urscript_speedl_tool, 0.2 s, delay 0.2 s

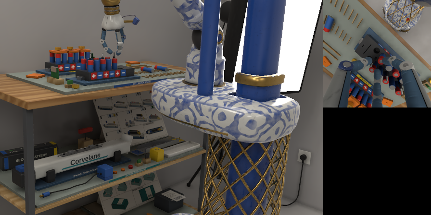R -173 193 1669, 10 98 19, -53 22 -82, 29, tips 0 -22 147, 19 11 147, -19 11 147. Base. Camera 1186, 1 24 97, 100 -5 0

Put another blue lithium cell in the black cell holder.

speedl(in_tool([-0.022, -0.155, 0.074, -0.16, 0.07, 1.23]), a=5)
rq_move(201)
set_thumb([0.000, 0.000, 0.000])
set_index([0.000, 0.000, 0.000])
set_middle([0.000, 0.000, 0.000])
set_base([0.000, 0.000, 0.00])
